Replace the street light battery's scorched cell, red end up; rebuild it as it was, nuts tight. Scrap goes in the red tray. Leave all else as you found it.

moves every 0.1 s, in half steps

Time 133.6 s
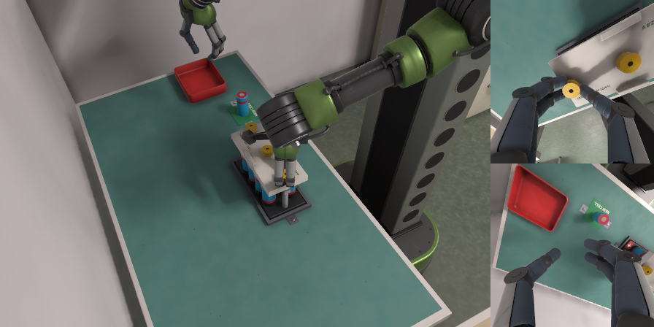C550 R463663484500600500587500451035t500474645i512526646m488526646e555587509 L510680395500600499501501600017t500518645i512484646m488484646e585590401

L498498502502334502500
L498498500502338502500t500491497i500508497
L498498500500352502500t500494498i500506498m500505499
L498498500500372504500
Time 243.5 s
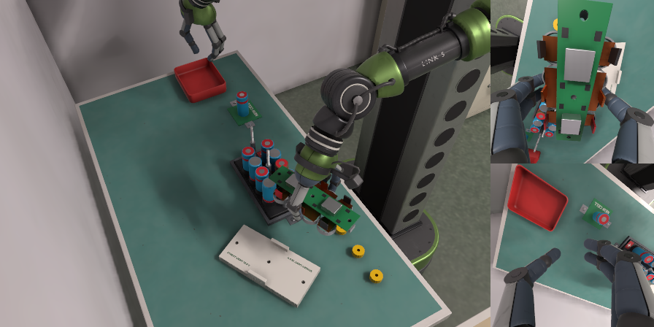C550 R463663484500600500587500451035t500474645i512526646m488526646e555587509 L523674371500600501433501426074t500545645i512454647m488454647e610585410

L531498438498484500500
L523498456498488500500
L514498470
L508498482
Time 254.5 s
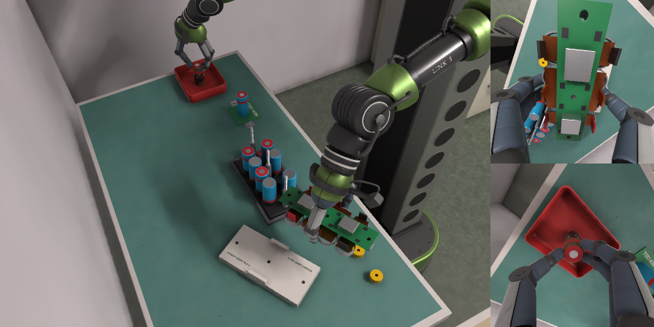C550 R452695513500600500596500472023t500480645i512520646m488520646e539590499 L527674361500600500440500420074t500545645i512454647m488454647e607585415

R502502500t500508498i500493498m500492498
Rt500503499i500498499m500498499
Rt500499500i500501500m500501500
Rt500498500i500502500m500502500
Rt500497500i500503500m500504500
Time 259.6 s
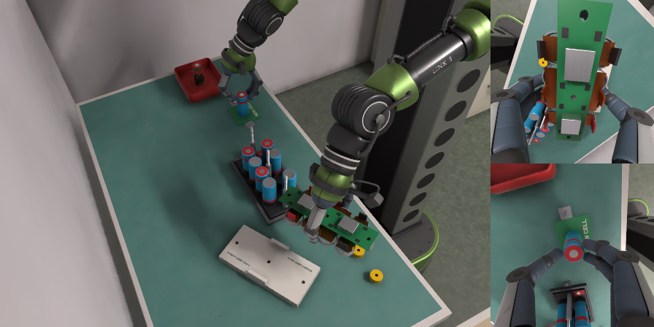C550 R485695477500600500595500530027t500478645i512522646m488522646e561585514 L527674361500600500440500420074t500545645i512454647m488454647e607585415

Rt500505498i500496499m500496499
Rt500510496i500493498m500493498
Rt500512496i500491497m500491497
Ri500490497m500491497
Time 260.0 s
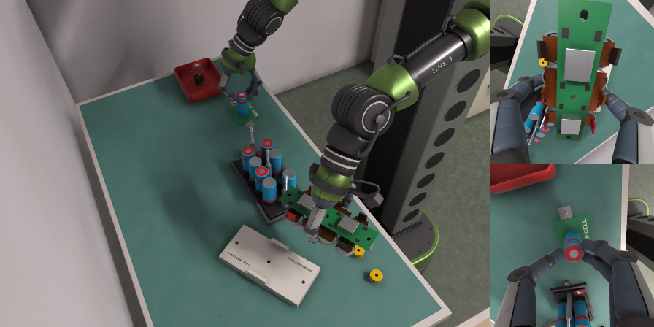C550 R485695477500600500595500530024t500480644i512521646m488521646e561585514 L527674361500600500440500420074t500545645i512454647m488454647e607585415

hold
R500496500
R500482500
R500462500
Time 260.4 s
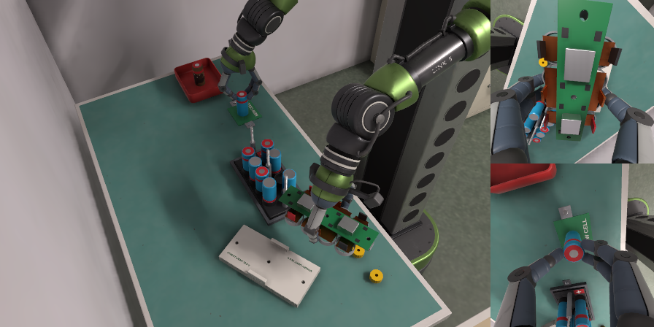C550 R485694477500600500596500530024t500480644i512521646m488521646e561585514 L527674361500600500440500420074t500545645i512454647m488454647e607585415

R502428498
R504398490500498500500
R512380468500494500500
R525382442500488500500
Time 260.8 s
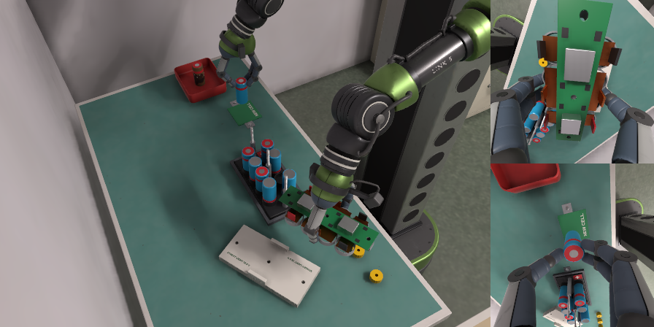C550 R485682476500600500595500530024t500480644i512521646m488521646e566582518 L527674361500600500440500420074t500545645i512454647m488454647e607585415

R537408405500482500500
R548438375500478500500
R554468351500474500500
R558484339500472500500
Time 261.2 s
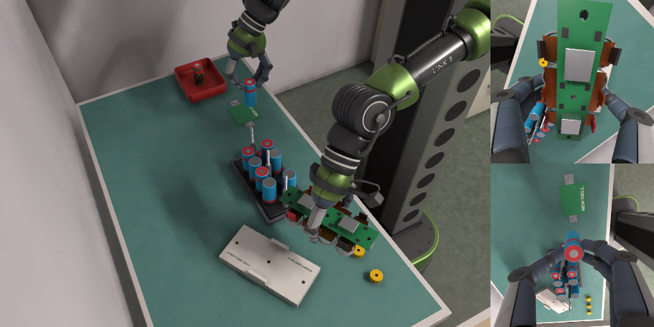C550 R491670460500600500591500540024t500480644i512521646m488521646e557582529 L527673361500600500440500420074t500545645i512454647m488454647e607585415

R561494333500472500500
R563498333500470498500
R565498335498470498500
R562498343498472498500
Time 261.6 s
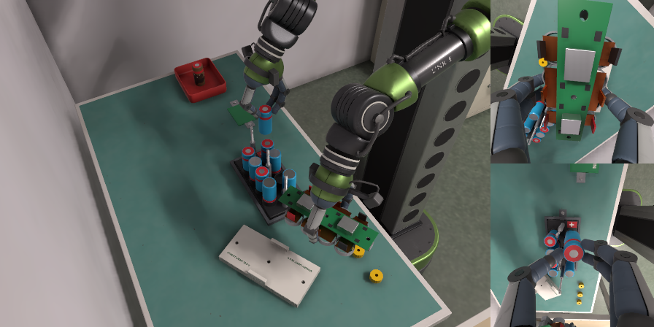C550 R501669431499600500583500556024t500480644i512521646m488521646e541587521 L527674361500600500440500420074t500545645i512454647m488454647e607585415

R554500363498476498500
R544504391500480498500
R529510426
R519516456500492500500
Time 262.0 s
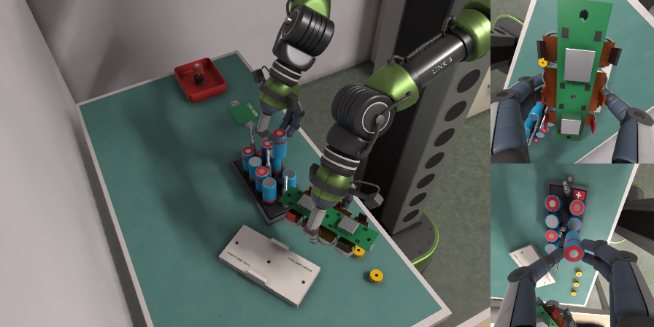C550 R508670415500600501577500563024t500480644i512521646m488521646e535590507 L527674361500600500440500420074t500545645i512454647m488454647e607585415

R508516480498496500500
R504514492
hold
hold
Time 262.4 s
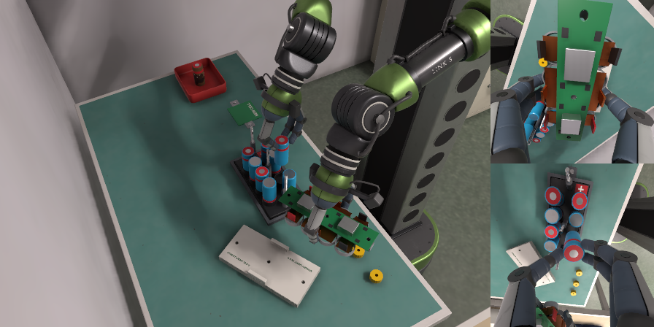C550 R509673412500600500576500565024t500480644i512521646m488521646e535590505 L527674361500600500440500420074t500545645i512454647m488454647e607585415

hold
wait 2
R502500502502500498500
R502502500
R502506500
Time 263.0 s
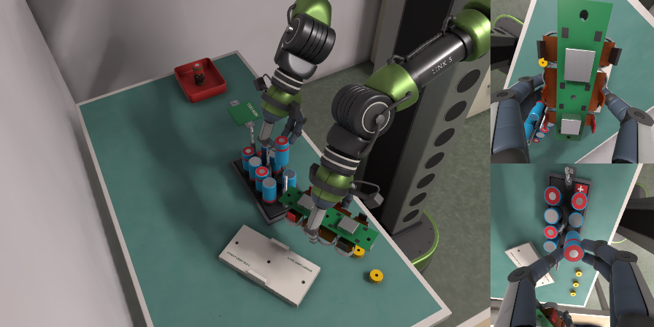C550 R509673412501600501576499565024t500480644i512521646m488521646e534590504 L527674361500600500440500420074t500545645i512454647m488454647e607585415

R502510500502500498500
R502512502
R502514502
R502514502
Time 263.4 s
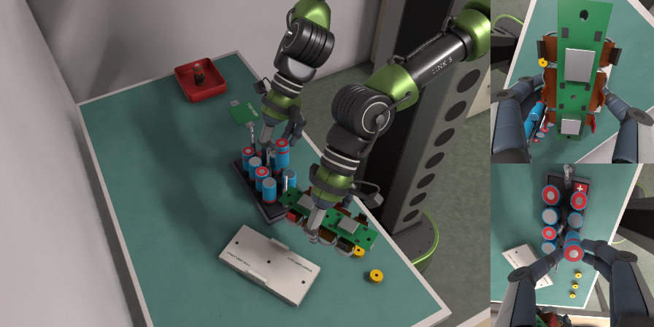C550 R509675412501600501576498565024t500480644i512521646m488521646e534590503 L527674361500600500440500420074t500545645i512454647m488454647e607585415

R500514500
R500514502
R500514502
R502512502
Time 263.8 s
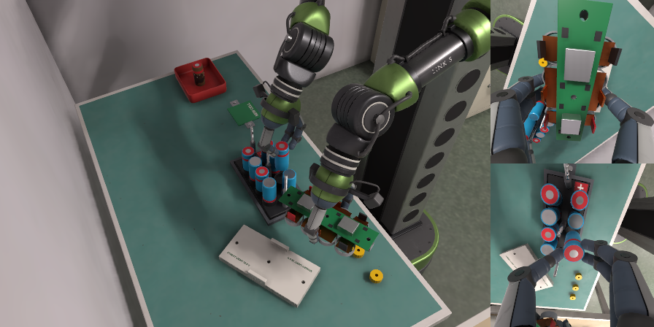C550 R509678412501600501576498565024t500480644i512521646m488521646e534590502 L527674361500600500440500420074t500545645i512454647m488454647e607585415

R502514502
R502514502
R500514502
R500512502
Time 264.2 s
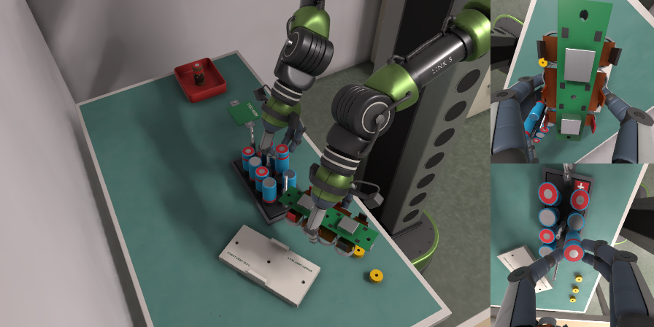C550 R509680412501600502576498565024t500480644i512521646m488521646e534590501 L527674361500600500440500420074t500545645i512454647m488454647e607585415

R500512502
R502512500
R502514500
R502514500
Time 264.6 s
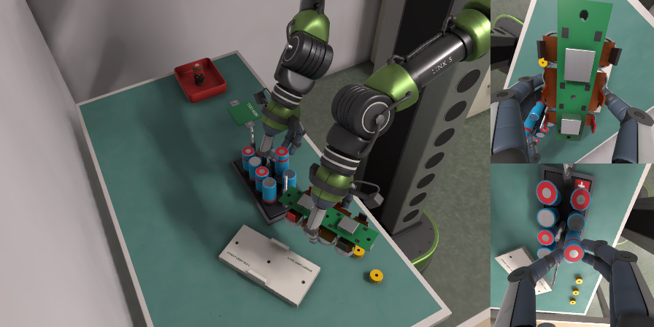C550 R509682412501600502576498565024t500480644i512521646m488521646e534590500 L527674361500600500440500420074t500545645i512454647m488454647e607585415

R500514502
R500512502
R500514502
R502512502
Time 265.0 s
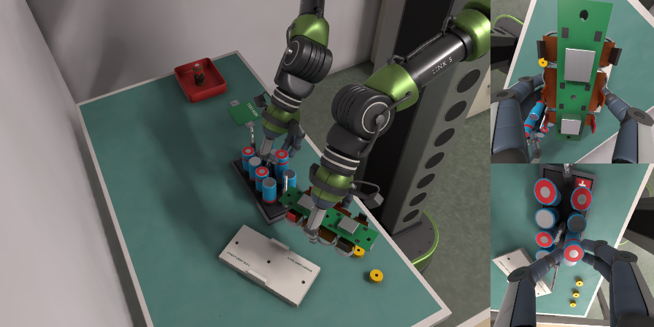C550 R509685412501600501576498565024t500480644i512521646m488521646e534590499 L527674361500600500440500420074t500545645i512454647m488454647e607585415

R502514502
R502514502
R502514500
R500512500
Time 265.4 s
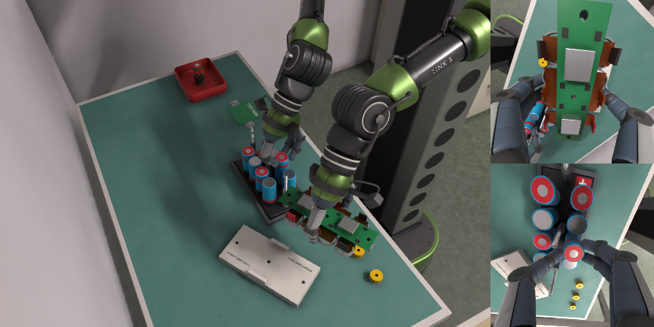C550 R509687412501600502576498565024t500480644i512521646m488521646e533590498 L527674361500600500440500420074t500545645i512454647m488454647e607585415

R500512502
R500512502
R502514502
R502514502
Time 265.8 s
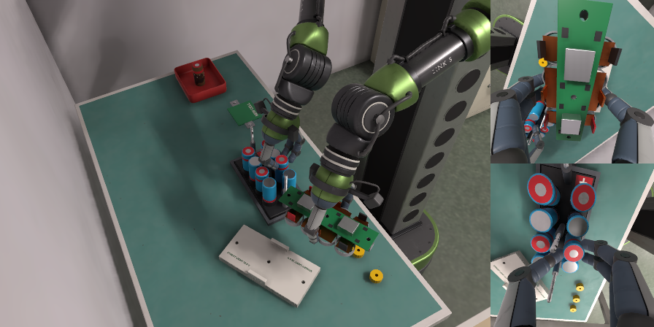C550 R509689412501600502576498565024t500480644i512521646m488521646e533590497 L527674361500600500440500420074t500545645i512454647m488454647e607585415

R502514500
R500514502
R500514502
R500512502
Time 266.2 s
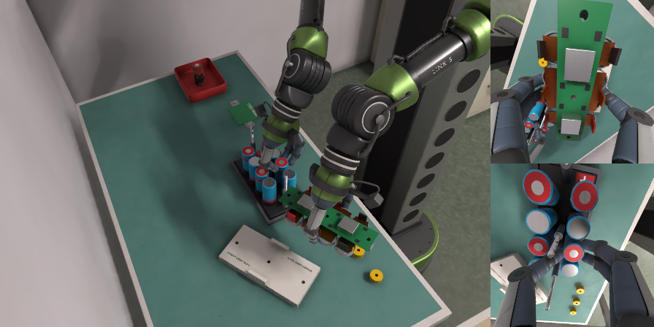C550 R509692412501600502576498565024t500480644i512521646m488521646e533590495 L527674361500600500440500420074t500545645i512454647m488454647e607585415

R502510502
R502506500
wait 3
R500498502
hold
hold
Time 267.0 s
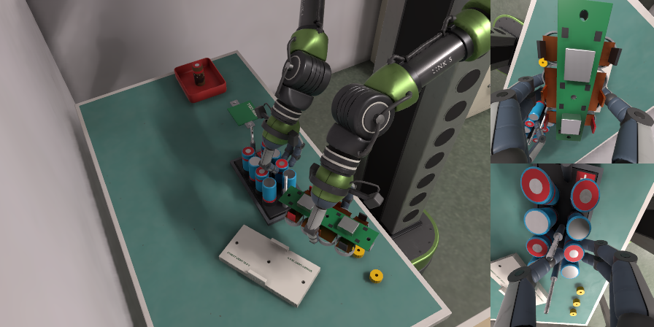C550 R509693412501600501576498565023t500480644i512521646m488520646e533590494 L527674361500600500440500420074t500545645i512454647m488454647e607585415

hold
R502500500t500508498i500491497m500492498
Rt500503499i500496499m500497499
Rt500499500i500501500m500501500
Rt500498500i500502500m500502500
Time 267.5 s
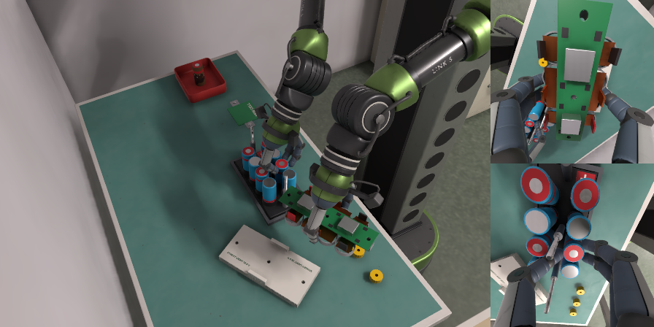C550 R509693412501600501576498565026t500479644i512522646m488522646e533590494 L527674361500600500440500420074t500545645i512454647m488454647e607585415

R500500502t500498500i500502500m500502500
hold
Ri500501500
hold
hold
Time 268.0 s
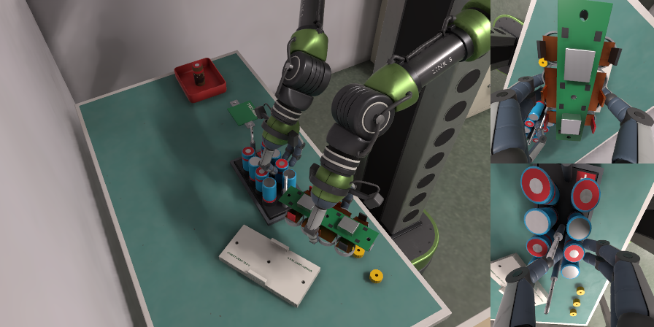C550 R509693412501600501576498565029t500477644i512524646m488523646e533590494 L527674361500600500440500420074t500545645i512454647m488454647e607585415

R502486502
R502470502
R502436502
R500406502
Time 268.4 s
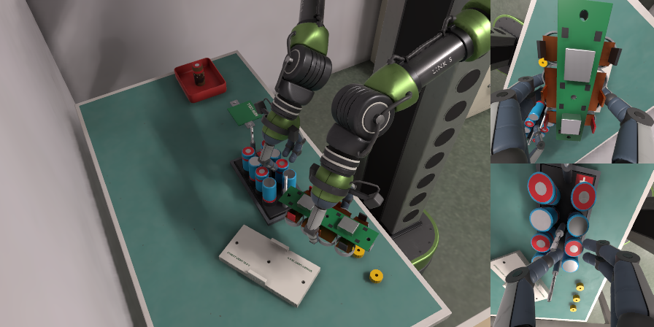C550 R509687412501600501576498565029t500477644i512524646m488523646e533590497 L527674361500600500440500420074t500545645i512454647m488454647e607585415

R496382512500502502500t500498500m500501500 L498498510500502500500
R488374524500506502500t500498501 L494498520500504500500
R469394552500516502500t500498501i500501501m500502501 L485498536500510500500
R449422581500526500500t500498501 L477496552500514500500
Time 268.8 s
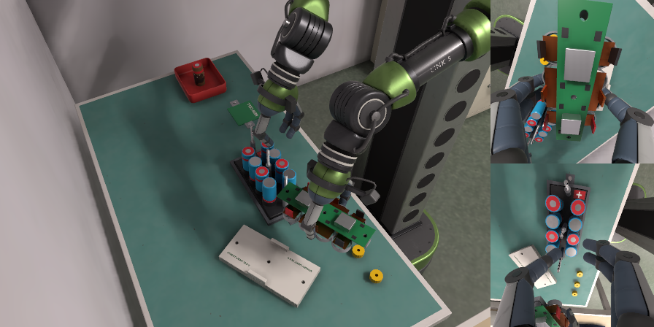C550 R507671415500600501578499563032t500475645i512524646m488524646e535590506 L526674363500600500438500421074t500545645i512454647m488454647e608585414

R428454613500536500500 L465496573500518500500
R414476635500544500500 L457496591500522500500
R408488647500548502500 L450498603500526500500
R406492653500550502500 L448498611500528502500
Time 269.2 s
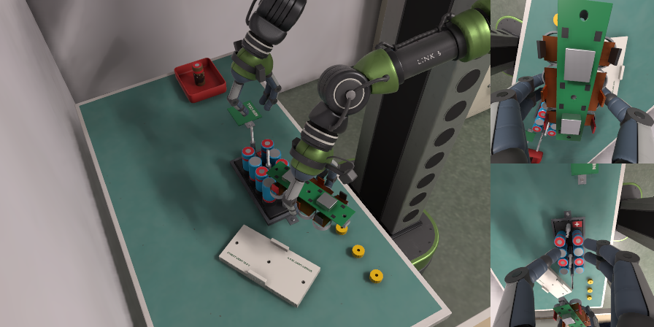C550 R493665436501600500591499542034t500474645i512525647m488525647e541588518 L519674377500600500428500430074t500545645i512454647m488454647e610585407

R404494653500550502500 L446498615500530502500
R402494652500550502500 L446498617500530500500
R402496652500550502500 L446498617502530500500
R402496654502550502500 L446498615502530500500
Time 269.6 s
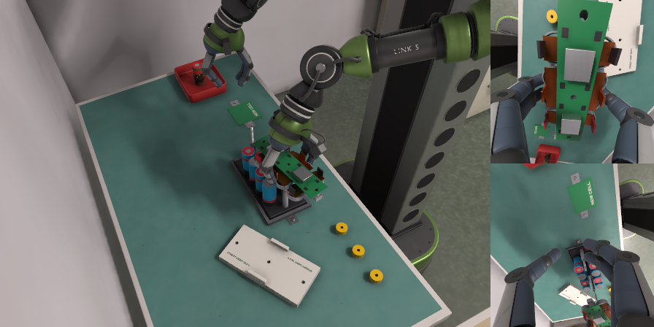C550 R480664456501600499598499520034t500474645i512525647m488525647e553586520 L511674393500600499419500441074t500545645i512454647m488454647e606587398

R408496647502548504500 L450498609502528500500
R414496637502546502500 L454498597502526500500
R430496613502536502500 L465502581502520500500
R447496587502528502500 L473508562502516500500
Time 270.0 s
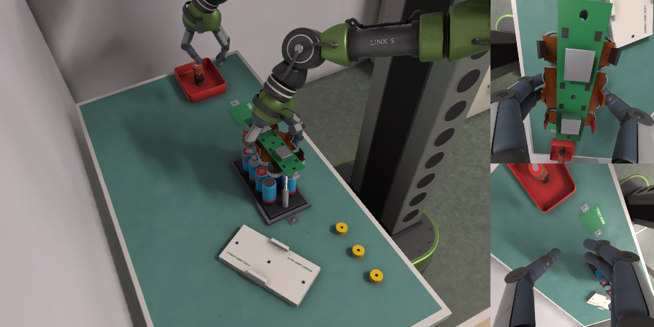C550 R465664479501600499600499494034t500474645i512525647m488525647e559586511 L504674410500600500411500454074t500545645i512454647m488454647e598588395

R467498555 L481514542
R482498528502510502500 L490522524500506500500
L496520512
L500518504
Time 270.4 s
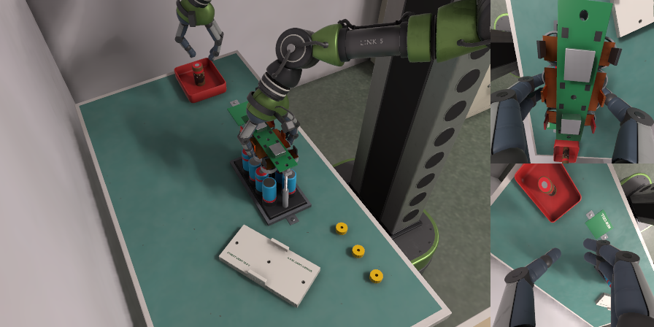C550 R462663484500600500599500488034t500474645i512525647m488525647e559586508 L502677414500600500410500457074t500545645i512454647m488454647e593589396

hold
hold
hold
L502498500
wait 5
R502500500
hold
hold
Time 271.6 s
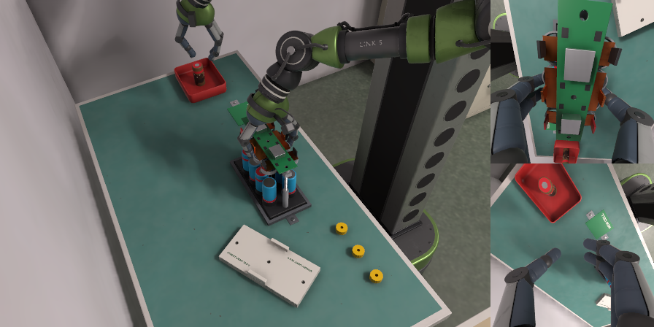C550 R462664484500600500599500488034t500474645i512525647m488525647e559586508 L502678414500600500410500457074t500545645i512454647m488454647e593589396

hold
L500498500502500500500
L500502500
R502498500 L500506500
L502510502
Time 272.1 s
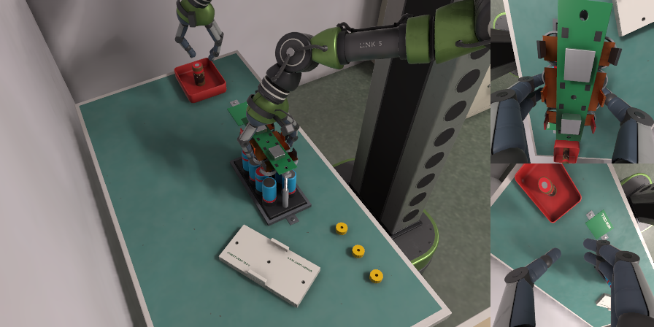C550 R462664484500600500599500488034t500474645i512525647m488525647e559586508 L501679414500600501410501457074t500545645i512454647m488454647e593589396

L502510502
L502512500
L502512500
L502512500
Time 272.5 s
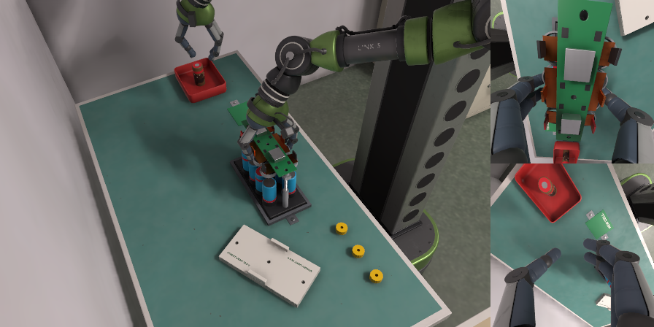C550 R462664484500600500599500488034t500474645i512525647m488525647e559586508 L501681414500600501410501457074t500545645i512454647m488454647e592589396

L502512500
L502512500
L502512500
L500512500
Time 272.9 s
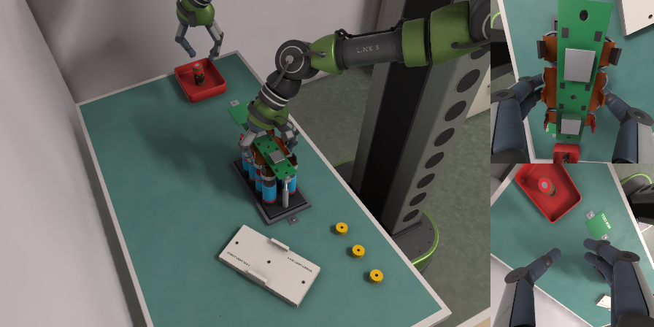C550 R462664484500600500599500488034t500474645i512525647m488525647e559586508 L502683414500600501410501457074t500545645i512454647m488454647e591589397

L502514500
L502514500
L502512500
L500512500
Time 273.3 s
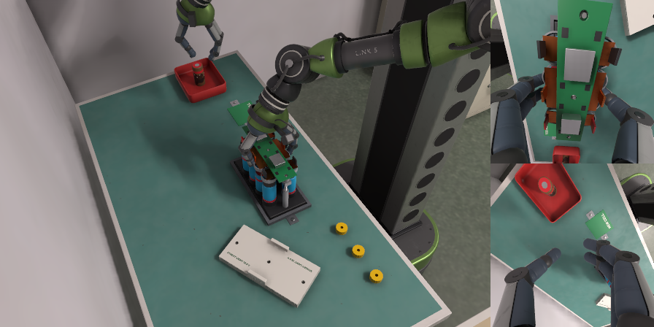C550 R462664484500600500599500488034t500474645i512525647m488525647e559586508 L502686414500600501410501457074t500545645i512454647m488454647e590590397

L500512500
L500512500
L502512500
L502512500
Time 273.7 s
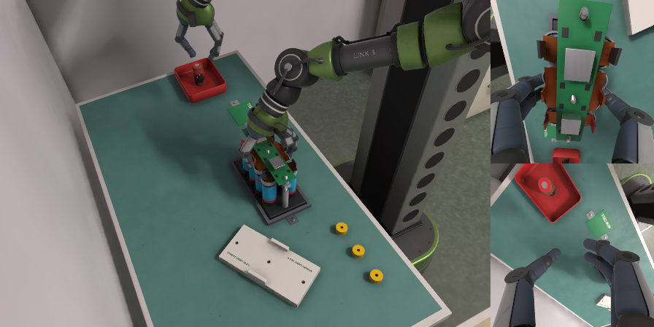C550 R462664484500600500599500488034t500474645i512525647m488525647e559586508 L501688414500600501410501457074t500545645i512454647m488454647e589590398

L502512502
L502512502
L502512500
L502512500
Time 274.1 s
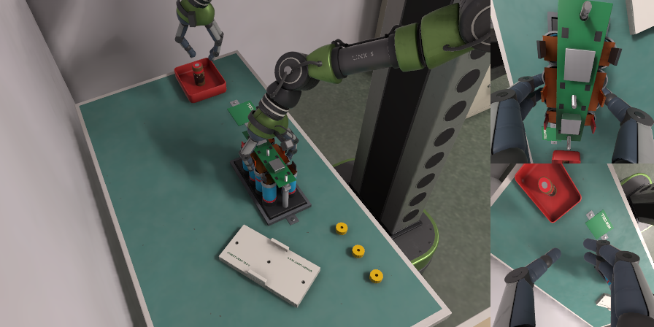C550 R462664484500600500599500488034t500474645i512525647m488525647e559586508 L501690414500600501410501457074t500545645i512454647m488454647e588590398

L502512500
L502512500
L500512500
L500512500
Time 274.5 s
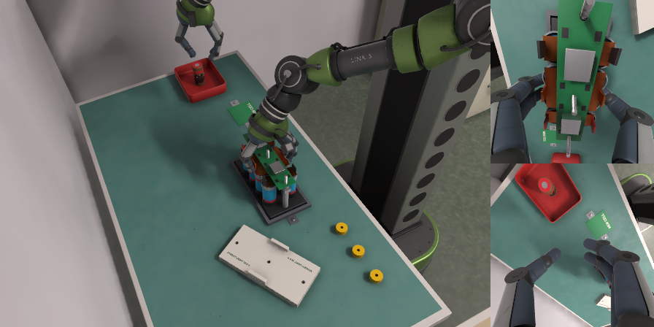C550 R462664484500600500599500488034t500474645i512525647m488525647e559586508 L501692414500600501410501457074t500545645i512454647m488454647e586590398

hold
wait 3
L502498500
hold
hold
